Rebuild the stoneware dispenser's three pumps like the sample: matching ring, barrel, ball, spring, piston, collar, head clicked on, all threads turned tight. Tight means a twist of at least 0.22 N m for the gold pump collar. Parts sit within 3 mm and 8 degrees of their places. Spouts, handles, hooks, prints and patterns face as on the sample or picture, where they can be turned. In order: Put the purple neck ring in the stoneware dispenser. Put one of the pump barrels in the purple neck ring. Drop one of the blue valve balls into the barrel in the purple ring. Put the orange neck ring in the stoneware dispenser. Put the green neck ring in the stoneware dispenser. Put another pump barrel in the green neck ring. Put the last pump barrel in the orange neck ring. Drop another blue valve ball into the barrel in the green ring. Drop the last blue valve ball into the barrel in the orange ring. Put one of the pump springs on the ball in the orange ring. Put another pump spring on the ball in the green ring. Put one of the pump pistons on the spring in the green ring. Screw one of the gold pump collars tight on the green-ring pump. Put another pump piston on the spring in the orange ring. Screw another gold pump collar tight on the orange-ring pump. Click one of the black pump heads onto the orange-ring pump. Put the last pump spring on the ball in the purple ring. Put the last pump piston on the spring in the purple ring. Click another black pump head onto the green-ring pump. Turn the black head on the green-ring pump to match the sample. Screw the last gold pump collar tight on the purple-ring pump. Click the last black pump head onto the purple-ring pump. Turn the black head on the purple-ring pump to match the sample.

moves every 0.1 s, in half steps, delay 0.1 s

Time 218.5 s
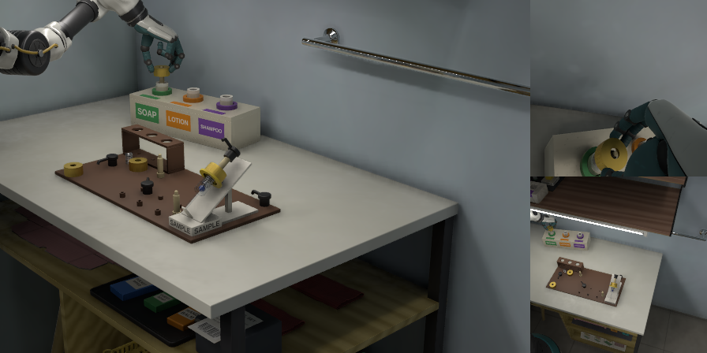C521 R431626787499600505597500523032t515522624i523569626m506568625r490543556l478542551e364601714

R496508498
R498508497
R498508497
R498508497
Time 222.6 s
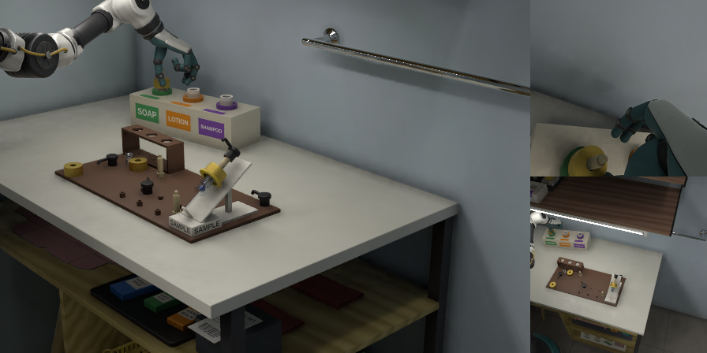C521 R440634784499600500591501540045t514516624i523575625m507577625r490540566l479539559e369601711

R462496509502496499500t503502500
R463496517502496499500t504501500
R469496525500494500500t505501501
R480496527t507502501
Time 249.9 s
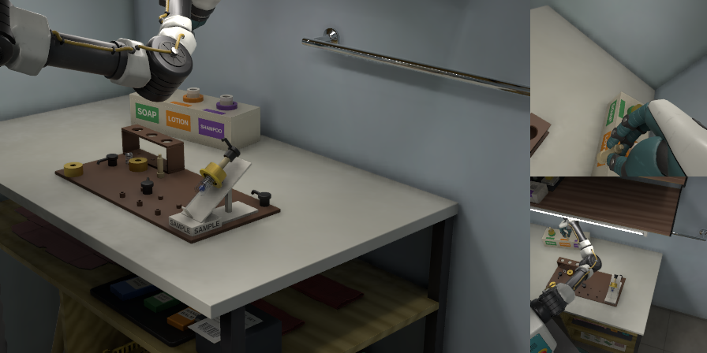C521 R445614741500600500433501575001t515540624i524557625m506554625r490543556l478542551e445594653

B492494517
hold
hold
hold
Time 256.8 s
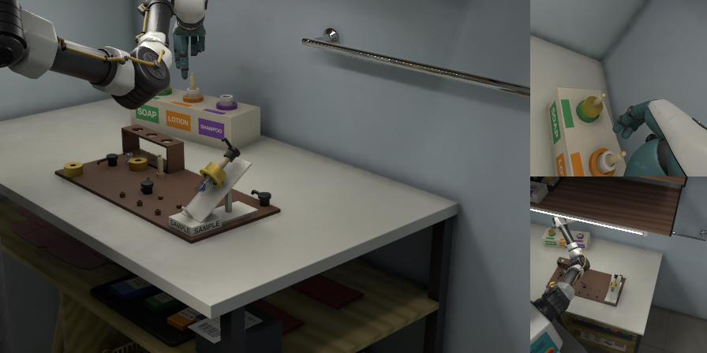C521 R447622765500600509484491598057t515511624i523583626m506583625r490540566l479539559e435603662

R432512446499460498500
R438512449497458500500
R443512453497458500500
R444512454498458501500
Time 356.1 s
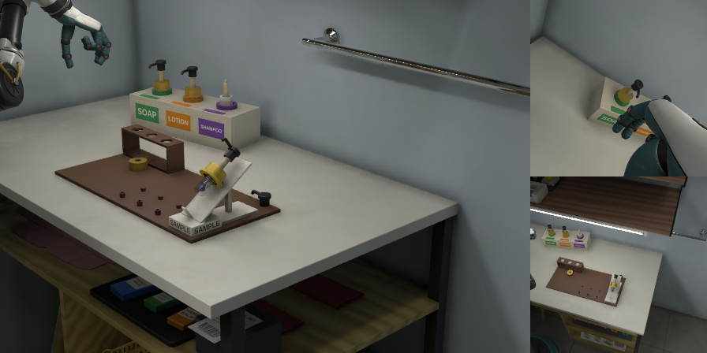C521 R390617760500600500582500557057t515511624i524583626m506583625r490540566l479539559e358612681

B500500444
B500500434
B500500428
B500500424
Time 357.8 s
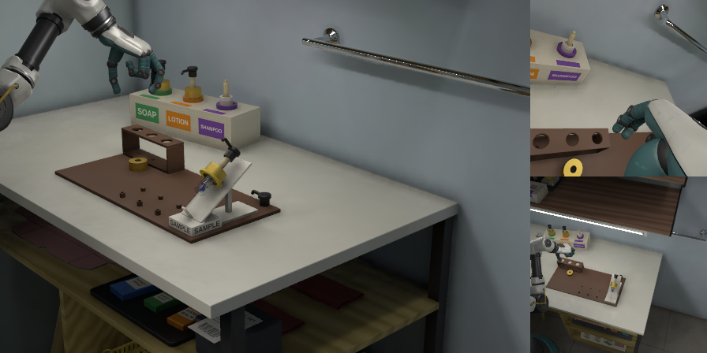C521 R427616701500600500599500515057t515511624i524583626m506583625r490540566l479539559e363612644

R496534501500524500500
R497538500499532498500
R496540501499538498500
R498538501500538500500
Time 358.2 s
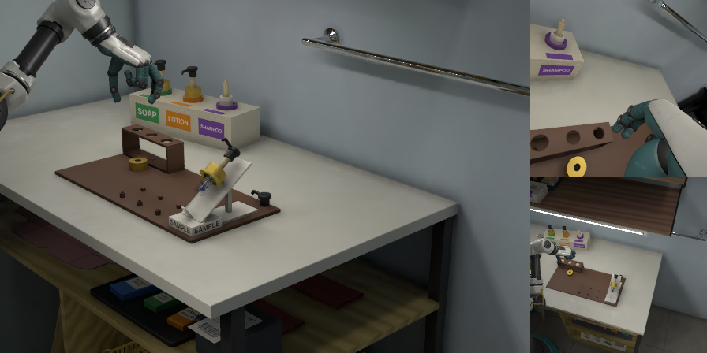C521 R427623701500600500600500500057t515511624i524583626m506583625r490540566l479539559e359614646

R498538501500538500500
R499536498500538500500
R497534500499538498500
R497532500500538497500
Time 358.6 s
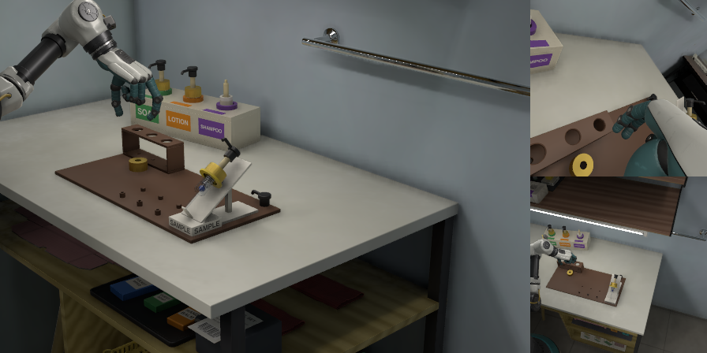C521 R427631701499600500596501474057t515511624i524583626m506583625r490540566l479539559e355614652

R496534501500538500500
R497536500500538500500
R497538500500538500500
R497540500500538500500
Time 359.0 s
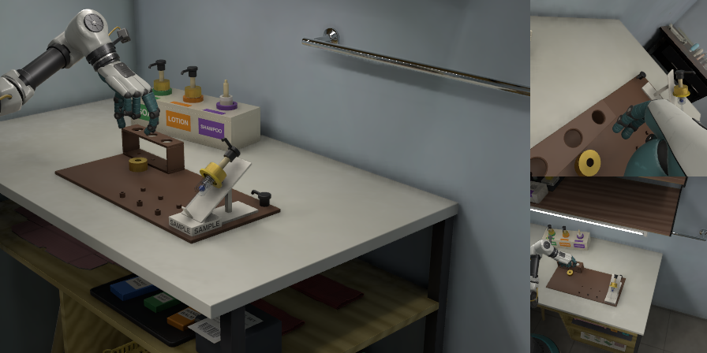C521 R427638701500600500586500449057t515511624i524583626m506583625r490540566l479539559e353614657

R497544500500536500500
R497544500500532500500
R497540500500520500500
R497526500
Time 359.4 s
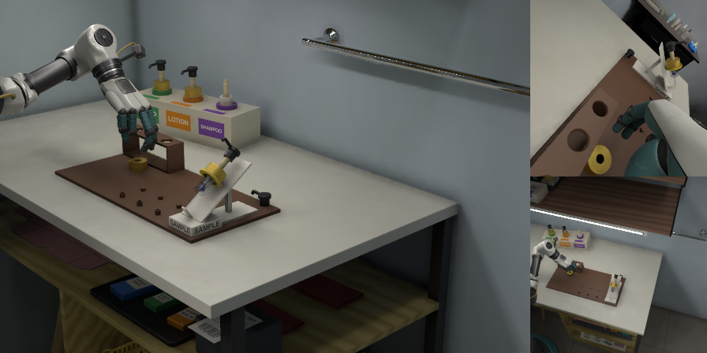C521 R427648701500600500571500430057t515511624i524583626m506583625r490540566l479539559e354612661

R497512500
hold
R497498500
hold
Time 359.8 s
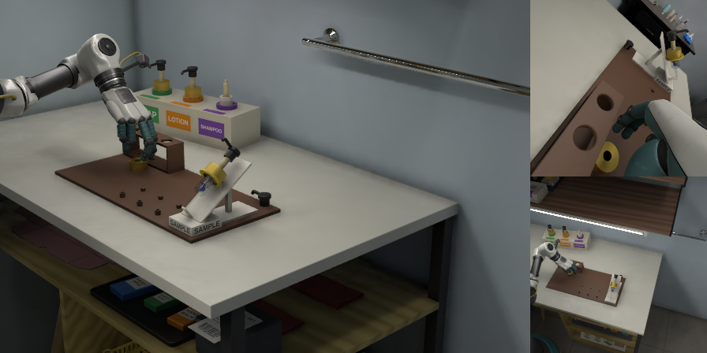C521 R427652701500600500569500427057t515511624i524583626m506583625r490540566l479539559e353612662

hold
R499502498t500506500i500495500m500495500
R499506498
R499516498m500495500
R497520500t500504500i500495500m500495500
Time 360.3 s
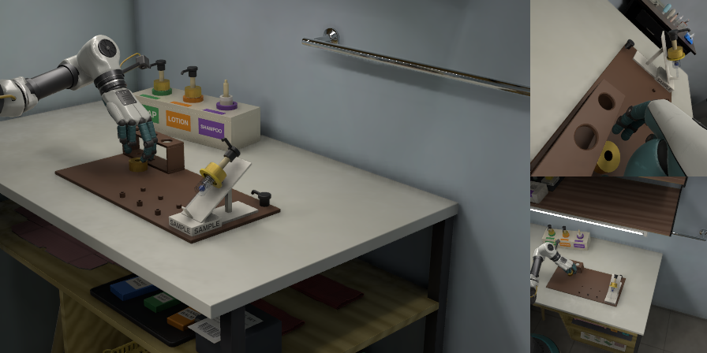C521 R427653701500600500569500427050t515514624i524579626m506579625r490540566l479539559e353612662

R497520500t500504500i500494500m500495500
R497512500i500494500m500495500
R497504500t500504500i500494500m500495500
Rt500504500i500494500m500495500
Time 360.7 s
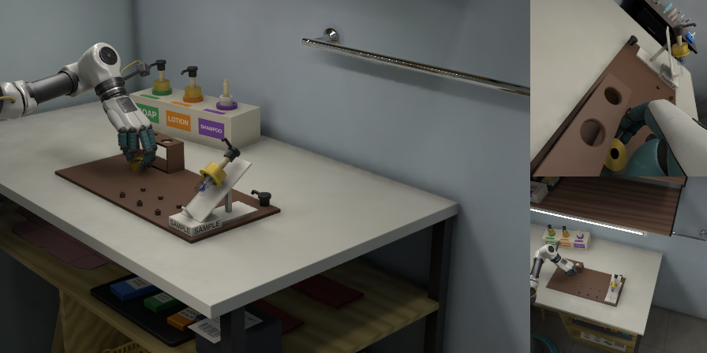C521 R427657701500600500569500427039t515519624i524573626m506574625r490540566l479539559e353612662

Rt500504500i500494500m500495500
Rt500499500i500499500m500495500
Rt500501500i500497499m500499500
Rt500506499i499496499m500499499
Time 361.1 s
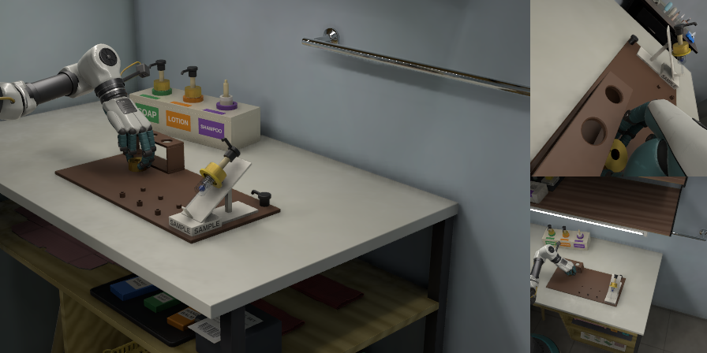C521 R427657701500600500569500427034t515520625i524569626m506569626r490540566l479539559e353612662

R497488500t501512498i499494499m500498499r500500497l500500498
R498476497t501514497i499494498m500496498
R501460484500498497500i499493498m500495498r500500497l501500497
R503448468499494498500i499492498r500500497
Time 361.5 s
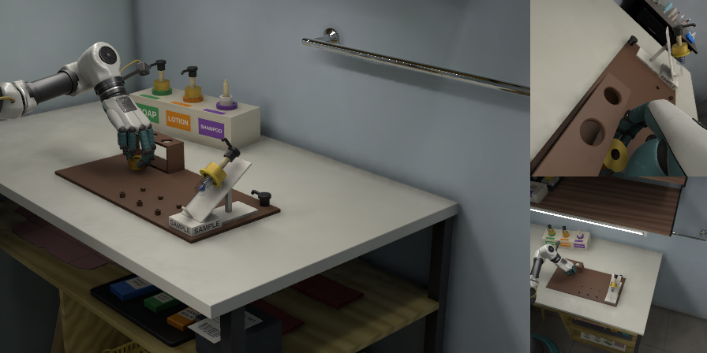C521 R427656701500600500569500427032t515521624i524569626m506568625r490540564l479540558e353612661

R508436447500486500500t501512498r500500497l501501498
R511428434500478500500r500500497l500500498
R518424427500472500500
R526424431500468500500r500501497l500500498
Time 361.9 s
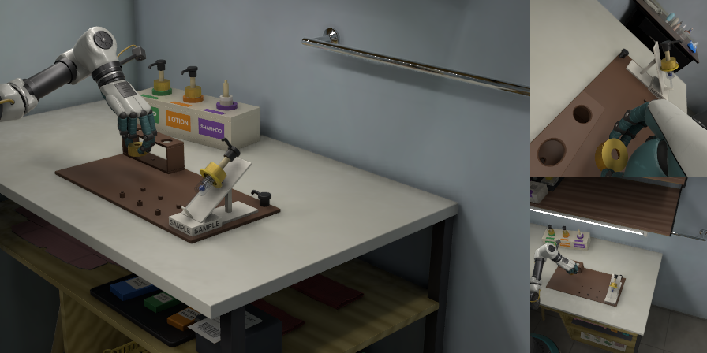C521 R429644692500600500575500434032t515521624i524568625m506568625r490540561l479540555e355614651

R540422436500466500500
R550424443500466500500
R559428452498466501500m500495499r500501498l500501498
R565432460498468501500
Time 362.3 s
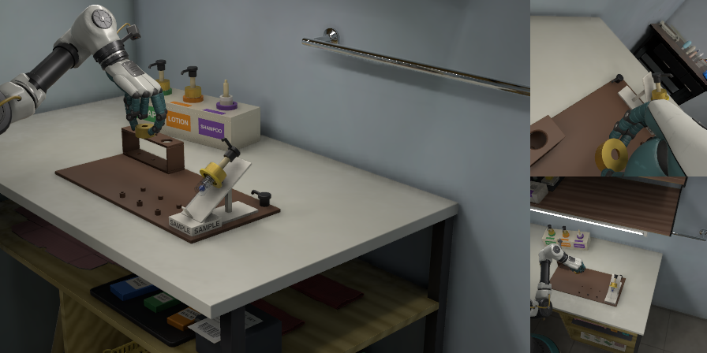C521 R436630679500600501588500452032t515521624i524568625m506568625r490541558l479540553e367611632

R563440468500474500500
R558450477502480499500r499501499l500501499
R542466486500488500500
R525478494500494500500
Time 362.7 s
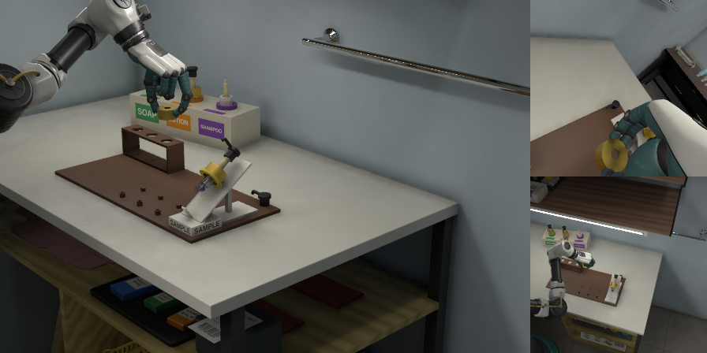C521 R449619672500600500595500470032t515521624i524568625m506568625r490542556l478541551e381598617

R510488497
hold
hold
R498496501
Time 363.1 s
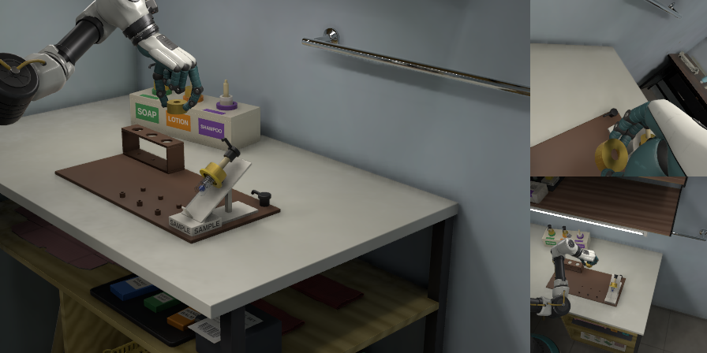C521 R453616671500600500596500472032t515521624i524568625m506568625r490542556l478542551e384594615

hold
B499498504
B497493517
B494486536
B492479553
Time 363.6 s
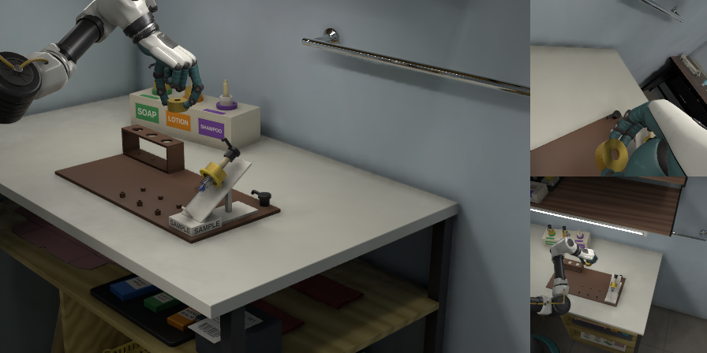C521 R453616673500600500597500474032t515521624i524568625m506568625r490542556l478542551e385594616

B490475563
B490473566
B491474563
B492478553
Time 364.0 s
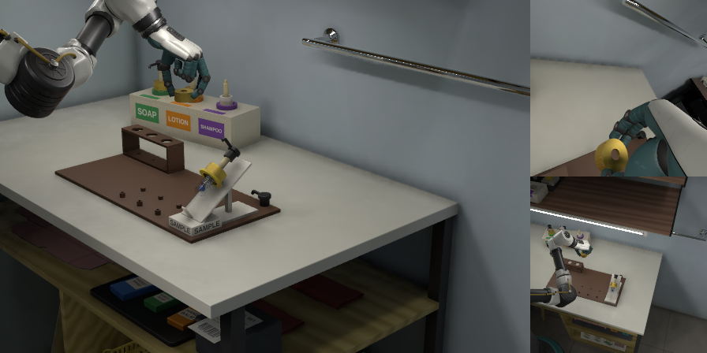C521 R454616693500600500600500490032t515521624i524568625m506568625r490542556l478542551e396594626

B494485538
B497493519
B498496513
B494494521
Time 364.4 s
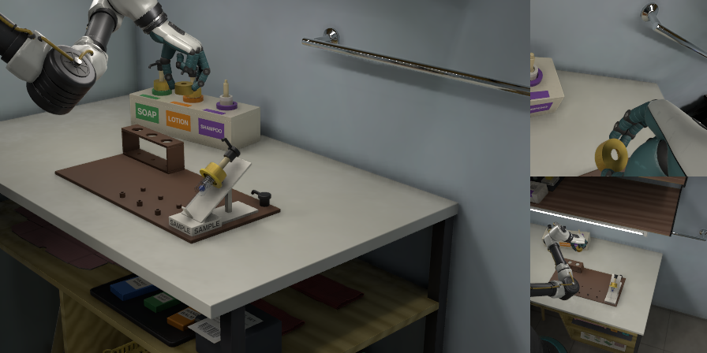C521 R453616707500600500600500502032t515521624i524568625m506568625r490542556l478542551e403595634

B489488540
Rt502513498r500501500 B485482555
B483478564
B481477566
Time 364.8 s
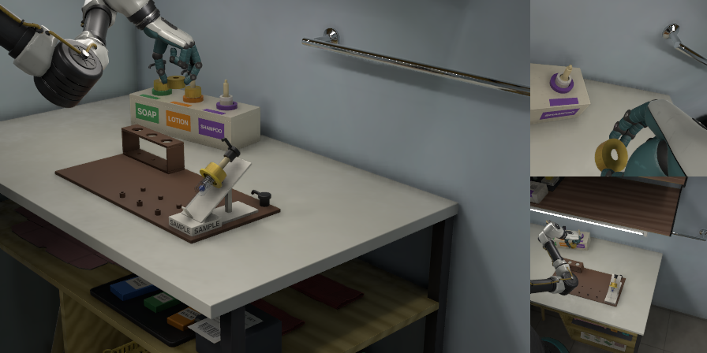C521 R447616721500600500599500514032t515521624i524568625m506568625r490542556l478542551e407594640

R497496500 B483479562
B486483551
B491489534
hold
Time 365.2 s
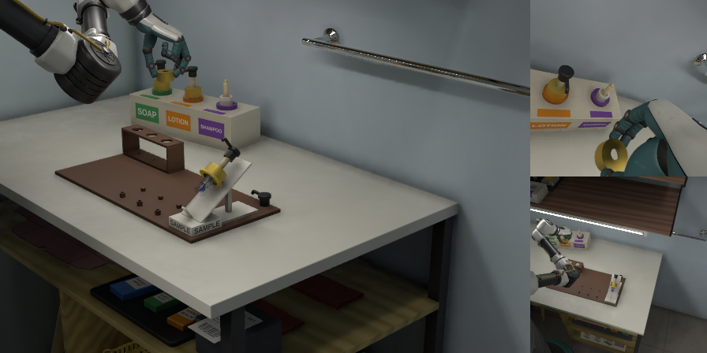C521 R439616735500600500595500530032t515521624i524568625m506568625r490543556l478542551e412594651

hold
hold
hold
hold
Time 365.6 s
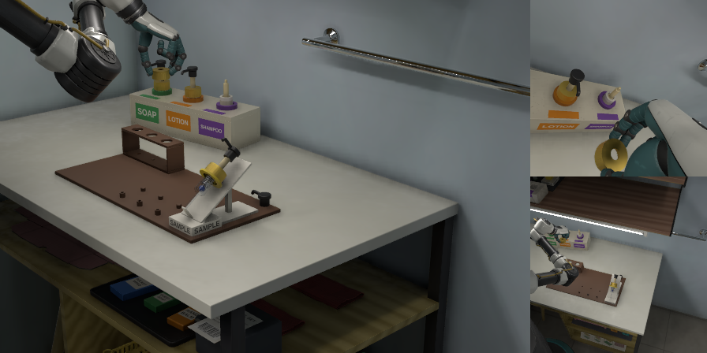C521 R437616737500600500595500531032t515521624i524568626m506568625r490543556l478542551e412595652

hold
hold
hold
hold
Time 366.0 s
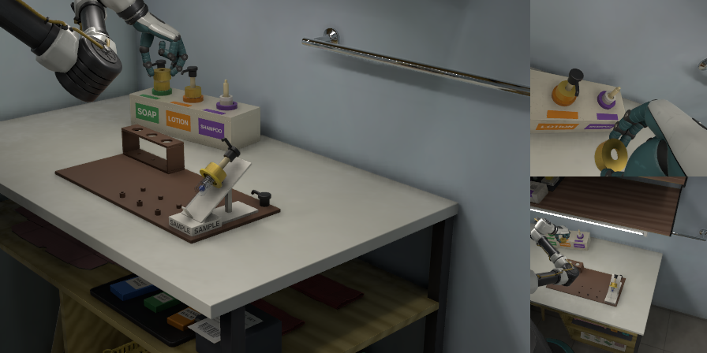C521 R438616737500600500595500531032t515521624i524568625m506568625r490543556l478542551e412594652

R506496505500494500500
R520496510500488500500
R537496517500476500500
R545498521500468500500
R547496523500462500500
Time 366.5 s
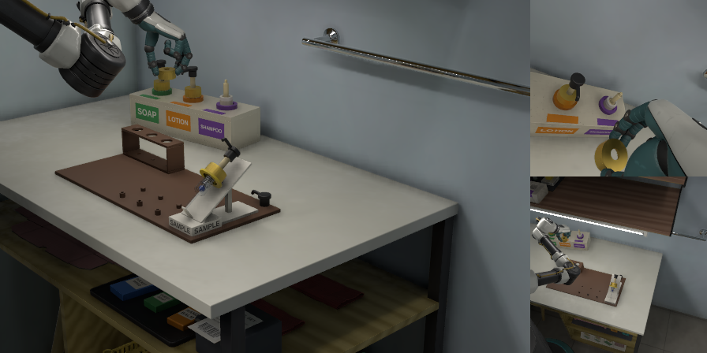C521 R442616739500600500592501539032t515521624i524568625m506568625r490543556l478542551e416591651

R542496523502460499500
R541494522502460499500
R539496519502462499500
R539494519500462500500
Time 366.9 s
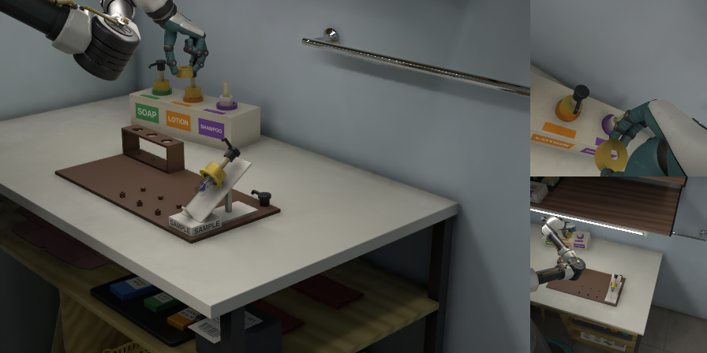C521 R451616744500600500579500562032t515521624i524568626m506568625r490543556l478542551e423582648

R537494520500460500500
R538494521502460499500
R540496520502462499500
R543496521502462499500
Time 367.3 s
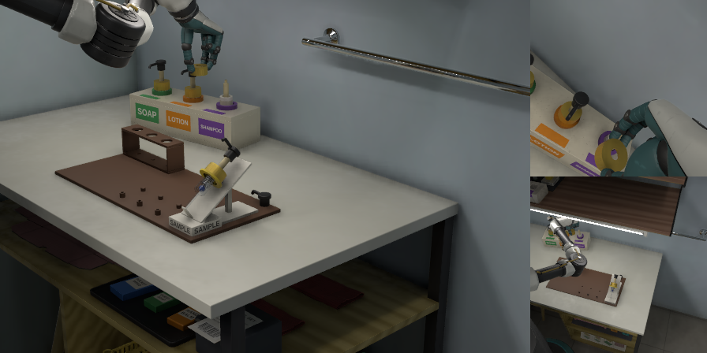C521 R459616748500600499559501581032t515521624i524568625m506568625r490543556l478542551e425577650

R544496522500462500500
R547496523502464499500
R544500522502468499500
R529510516502480499500
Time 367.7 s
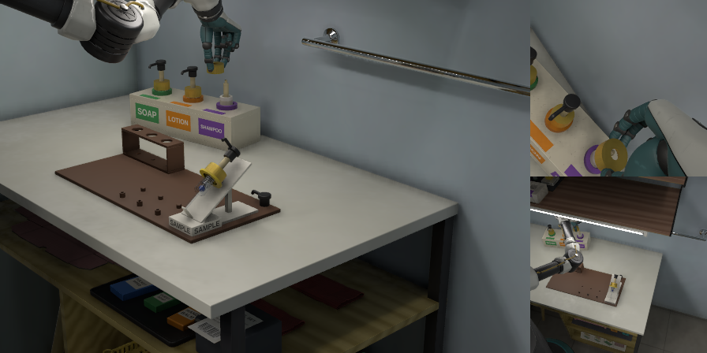C521 R468616752500600500537500593032t515521624i524568626m506568625r490543556l478542551e422577659

R510516507
R499512498
R498500497499500498500
hold
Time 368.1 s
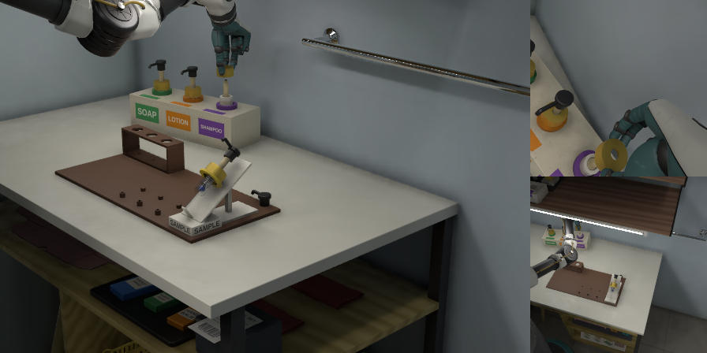C521 R472618755499600500529500596032t515521624i524568625m506568625r490543556l478542551e419576666

hold
hold
hold
R496496495
R498494494
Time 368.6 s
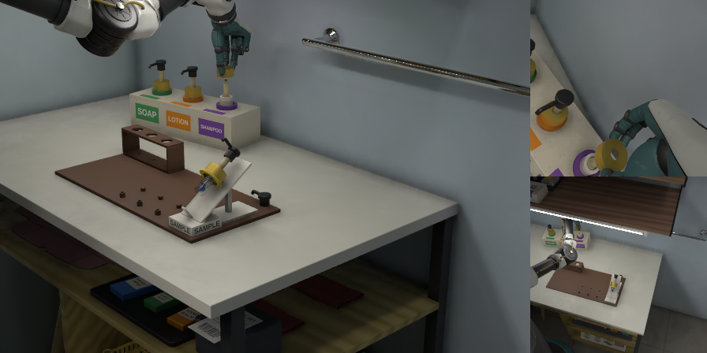C521 R473619755500600500528500596032t515521624i524568625m506568625r490543556l478542551e419576667

R498494494
hold
hold
Ri500493499
hold
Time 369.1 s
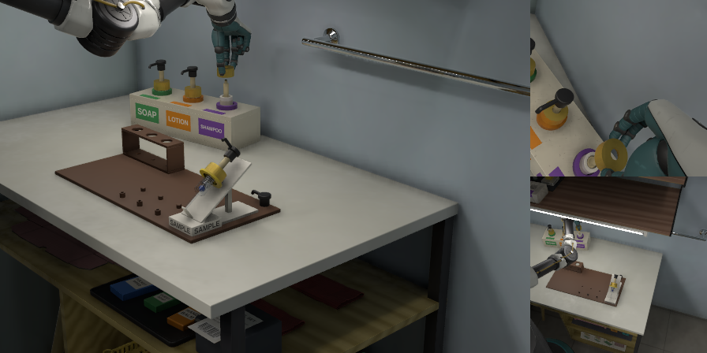C521 R473618755500600500529500596032t515521624i524568626m506568625r490543556l478542551e419576667

R496500498
R497506500
R497516500
R497526500499500498500
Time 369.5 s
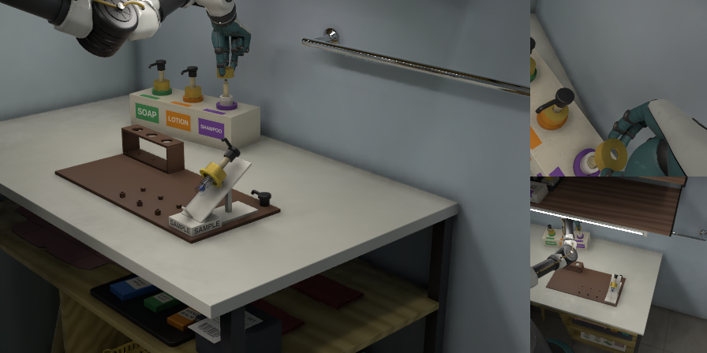C521 R473619755500600500529500596032t515521624i525568626m506568625r490543556l478542551e419577667

R498530497
R496524498
R498514497
hold
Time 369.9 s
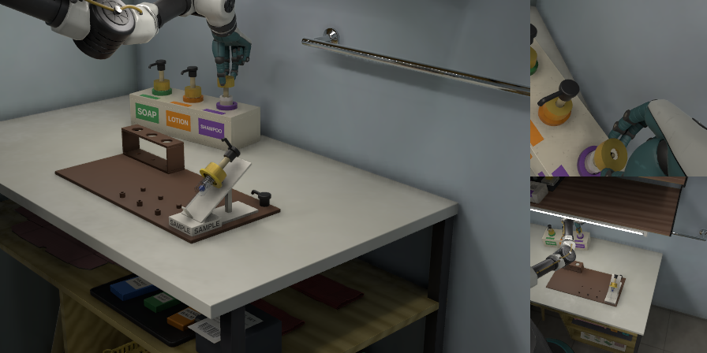C521 R473625755500600499528501596032t515521624i525568626m506568625r490543556l478542551e417578669

hold
hold
hold
R496500495
R496504495
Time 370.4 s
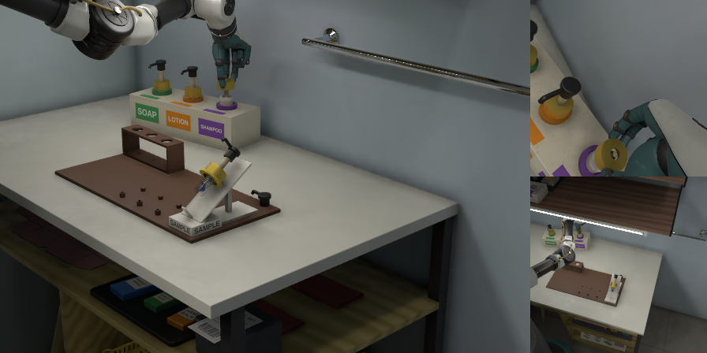C521 R473626755500600499528501596032t515521624i525568626m506568625r490543556l478542551e417578669

R496506495
R496508498
R496508498
R496508498
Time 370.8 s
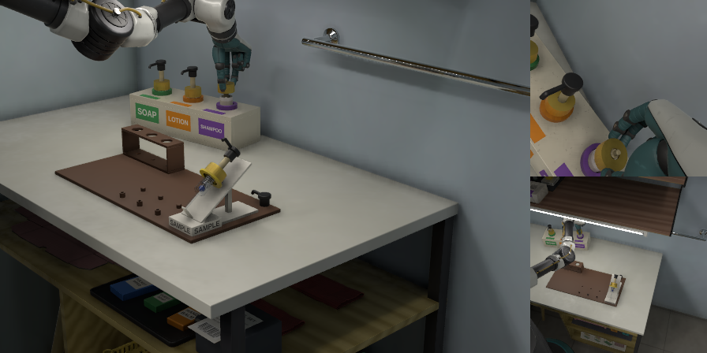C521 R473628755500600499529501596032t515521624i525568626m506568625r490543556l478542551e416579669

R498508497
R496508498
R496508498
R498506497
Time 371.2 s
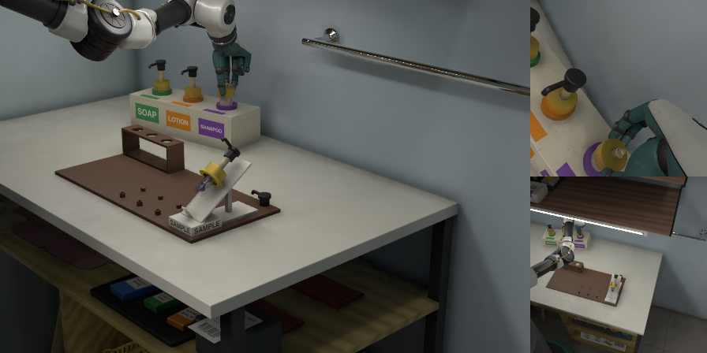C521 R473631755500600499528501596032t515521624i525568626m506568625r490543556l478542551e415579670

R498506497
R498506497
R495506496
hold
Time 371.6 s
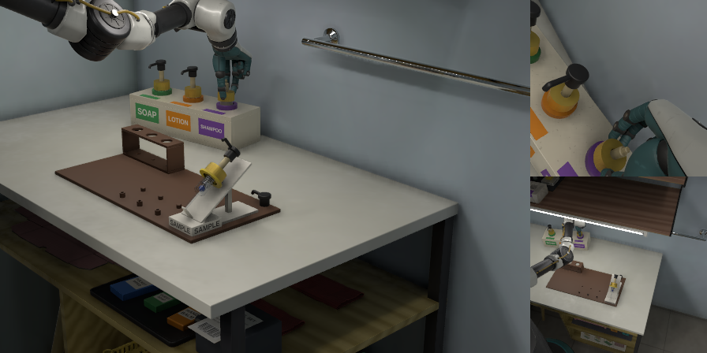C521 R473633755500600499529501596031t515521625i525568626m506567625r490543556l478542551e415580671

hold
R498498497500526500500
R498498497500554500500
R496498495500574500500
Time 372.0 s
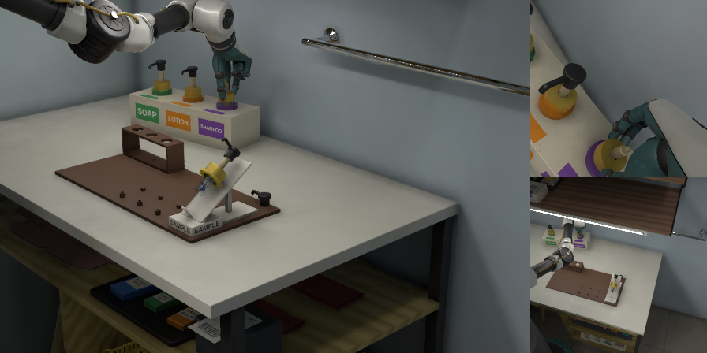C521 R473633755500600499538501592031t515521625i525568626m506567625r490543556l478542551e414581670

R496500495499582498500
R498500497499590498500
R496498495499594498500
R496498495499588498500t503513497i498493498
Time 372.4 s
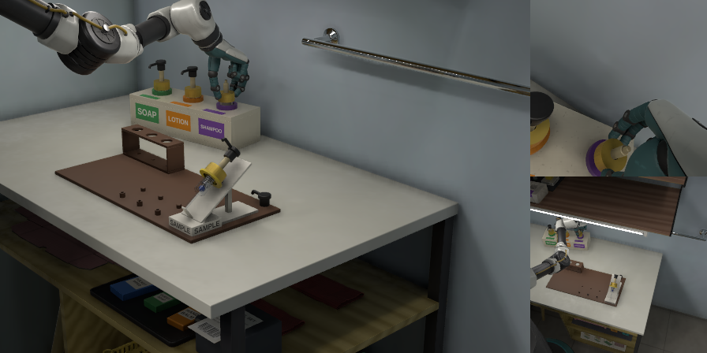C521 R473633755500600499582500558031t515521625i525568626m506567625r490543556l478542551e409587672

R495498496499576498500
R495498496499550498500
R495498496499524498500
hold
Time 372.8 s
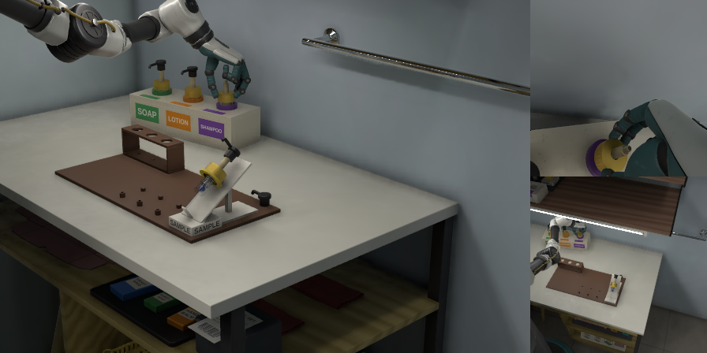C521 R473634754501600499598500517031t515521624i524568626m506567625r490543556l478542551e401584684

hold
R496496498501488502500t503511498i499494499m500497499
R493494498503478500500t501505500i499497500m500499500
R493494498503470500500t500499500i500501500m500501500
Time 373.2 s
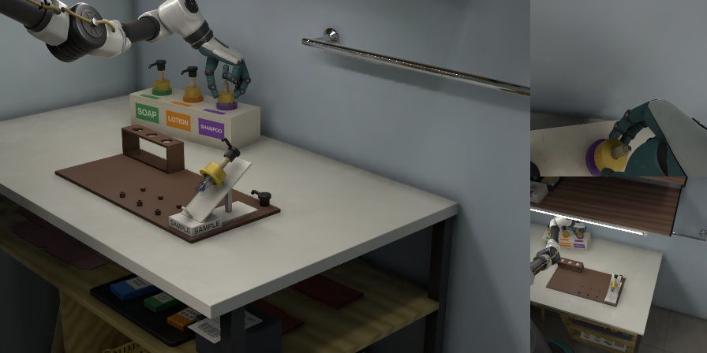C521 R473634754500600499598500521032t516521624i524569626m506568625r490543556l478542551e401584684

R493496500501470502500t499497500i500502500m500503500
R482496509501480502500t499495500i500503500m500504500
R472496513t499495500i500507499m500507500r500499504l501498502
R480496500t500498500m500506500l501498503
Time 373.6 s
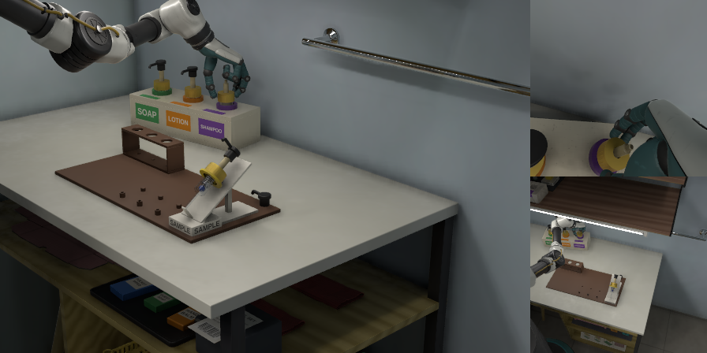C521 R472633755500600500593500536038t515519624i524572626m506572625r490543556l478542551e404587678

R496498481i500504499m501502499r500498507l501498506
R508498467500498500500t500501500i499500500
R510496460m500496499r500501503l500499503
R506496458i499497500m500496499r500500502l500500502
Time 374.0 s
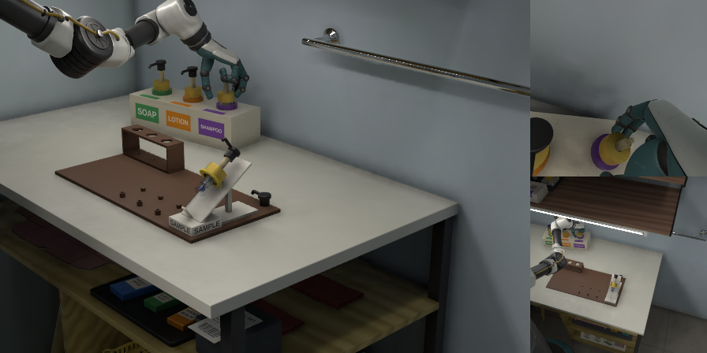C521 R470634754500600501593499537048t515517624i524579625m507581625r490541563l479539556e405589674

R499496458m500497500r500500502l500500502
R484496465i499493500r500499502
R480496473500498500500i499492500
R500496487i499491499r500499501
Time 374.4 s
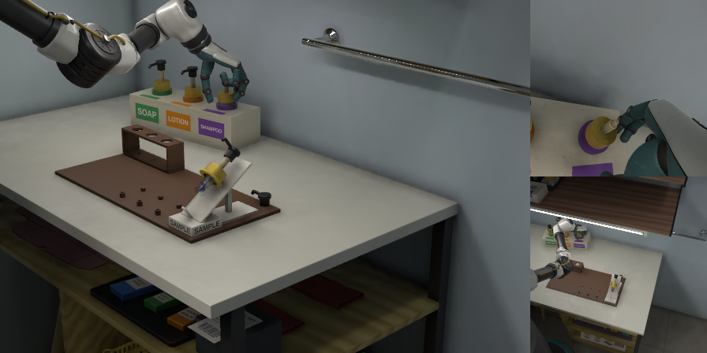C521 R470634746501600500593499537046t515517624i524581626m507576625r490541565l478539559e410591664

R531494502i500491499
R551494519i500494499
R557496530i501501500
R544498532i501504500
